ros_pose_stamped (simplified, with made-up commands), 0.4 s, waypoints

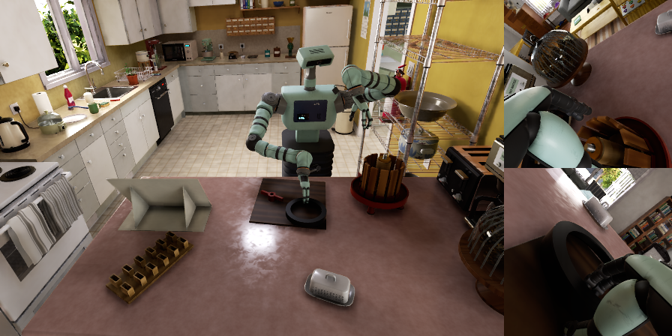R 565 -57 28, 22 -2 -98, 97 -7 22, 33, tips 12 17 104, 20 63 105, 5 62 105. L 514 158 392, -6 -3 -100, -86 -51 7, 77, tips 13 6 104, 20 -83 106, 5 -85 105. Base. Camera 1739 -191 879, -86 -8 -50, -7 100 -5
right_pose: {position: {x: 0.5648, y: -0.0570, z: 0.0276}, orientation: {x: 0.726, y: 0.679, z: 0.074, w: 0.080}}
right_gripper: {position: 0.0330}
right_thumb: {thumb_x: 0.0121, thumb_y: 0.0171, thumb_z: 0.1044}
right_index: {index_x: 0.0202, index_y: 0.0633, index_z: 0.1055}
right_middle: {middle_x: 0.0053, middle_y: 0.0621, middle_z: 0.1052}
left_pose: {position: {x: 0.5143, y: 0.1584, z: 0.3918}, orientation: {x: 0.869, y: -0.493, z: -0.020, w: 0.028}}
left_gripper: {position: 0.0770}
left_thumb: {thumb_x: 0.0129, thumb_y: 0.0055, thumb_z: 0.1045}
left_index: {index_x: 0.0196, index_y: -0.0826, index_z: 0.1063}
left_middle: {middle_x: 0.0054, middle_y: -0.0855, middle_z: 0.1050}
base: {forward: 0.0000, left: 0.0000, turn_left: 0.000}

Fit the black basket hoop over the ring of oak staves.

right_pose: {position: {x: 0.5119, y: -0.0389, z: 0.0278}, orientation: {x: 0.721, y: 0.683, z: 0.076, w: 0.084}}
right_gripper: {position: 0.0320}
right_thumb: {thumb_x: 0.0122, thumb_y: 0.0169, thumb_z: 0.1045}
right_index: {index_x: 0.0202, index_y: 0.0603, index_z: 0.1054}
right_middle: {middle_x: 0.0053, middle_y: 0.0612, middle_z: 0.1050}
left_pose: {position: {x: 0.5435, y: 0.1084, z: 0.3391}, orientation: {x: 0.877, y: -0.478, z: -0.029, w: 0.053}}
left_gripper: {position: 0.0675}
left_thumb: {thumb_x: 0.0131, thumb_y: 0.0004, thumb_z: 0.1049}
left_index: {index_x: 0.0198, index_y: -0.0832, index_z: 0.1059}
left_middle: {middle_x: 0.0053, middle_y: -0.0794, middle_z: 0.1055}
base: {forward: 0.0001, left: 0.0000, turn_left: 0.000}
